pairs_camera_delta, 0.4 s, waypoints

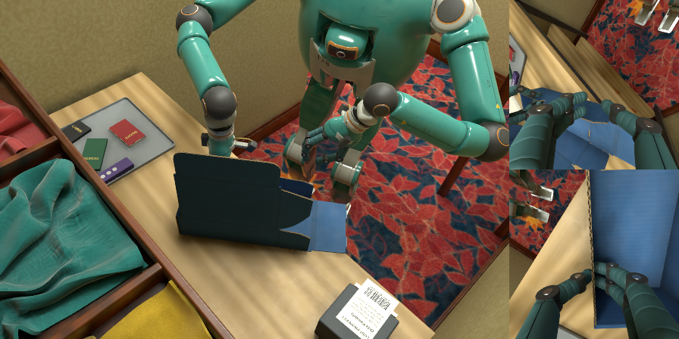R -80 9 1075, -3 63 77, -13 77 -63, 0, tips 0 -8 145, 12 5 145, -12 5 146. L 149 -32 1066, -50 49 72, 86 42 31, 19, tips 0 19 145, 12 -17 146, -12 -18 147. Base. Camera 1669, 2 -63 -77

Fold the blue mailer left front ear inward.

R: position x=+0 y=+6 z=+6 rotation rx=+0.2 ry=+0.1 rz=-0.1 thumb thumb_x=+0 thumb_y=+25 thumb_z=-15 index index_x=+0 index_y=-17 index_z=-9 middle middle_x=+0 middle_y=-21 middle_z=-11 | L: position x=+1 y=+49 z=+39 rotation rx=+0.0 ry=-0.3 rz=-0.4 grip=+1 thumb thumb_x=+0 thumb_y=-1 thumb_z=+0 index index_x=+0 index_y=+0 index_z=+0 middle middle_x=+0 middle_y=+1 middle_z=+0 | base forward=+0 left=+0 turn_left=+0.0
